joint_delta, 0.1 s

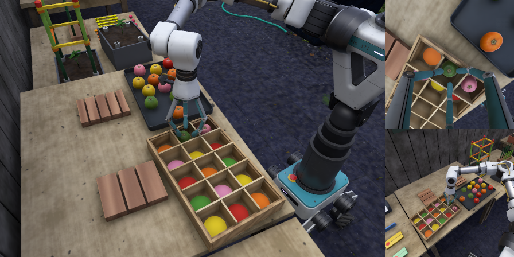R joints 119 49 -115 92 -76 75 38, 595 -207 67, 6 7 -100, -100 -3 -6, 39, tips 0 -25 199, 23 13 199, -22 13 199. Torso joints 240. Base. Camera 927 349 736, -38 -59 -71, -84 54 1

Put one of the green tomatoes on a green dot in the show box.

R489517504479531495566493t500504499i494497499m506496498 B500500500
